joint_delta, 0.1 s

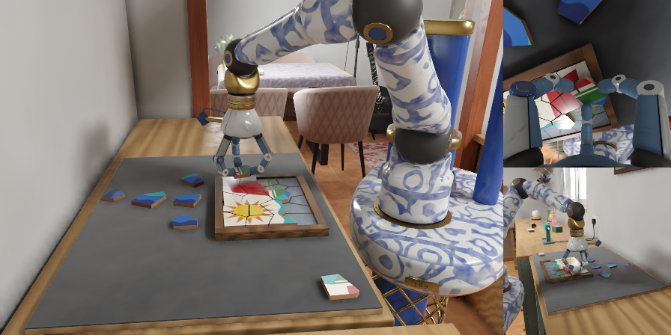R joints 9 43 -89 118 48 68 84, 154 -364 50, 0 -2 -100, -92 40 -1, 40, tips 0 -30 133, 24 12 132, -25 14 133. Torso joints 469. Base. Camera 941 0 407, -85 -37 -37, -39 92 0

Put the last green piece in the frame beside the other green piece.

R372503415594493495549485t500504499i492499497m509495495
